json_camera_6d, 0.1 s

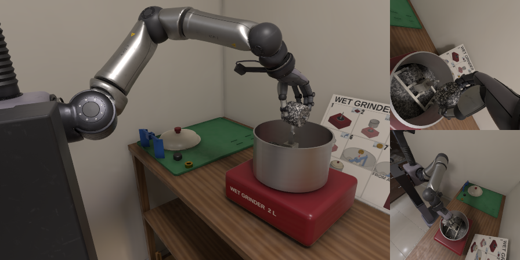R 245 -48 666, 17 96 23, 78 -27 56, 50, tips 13 8 105, 18 71 105, 3 71 106, -11 69 102. Base. Camera 532, -6 -92 -38
{"arm": {"position": [0.245, -0.048, 0.666], "rotation": [-0.595, -0.084, 0.799, 0.785, -0.274, 0.556], "gripper": 0.050, "thumb": [0.013, 0.008, 0.105], "index": [0.018, 0.071, 0.105], "middle": [0.003, 0.071, 0.106], "ring": [-0.011, 0.069, 0.102]}, "base": [0.000, 0.000, 0.000]}

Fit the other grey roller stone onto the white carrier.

{"arm": {"position": [0.279, -0.047, 0.671], "rotation": [-0.596, -0.084, 0.799, 0.784, -0.275, 0.556], "gripper": 0.035, "thumb": [0.013, 0.032, 0.101], "index": [0.018, 0.057, 0.104], "middle": [0.003, 0.063, 0.104], "ring": [-0.010, 0.066, 0.102]}, "base": [0.000, 0.000, 0.000]}
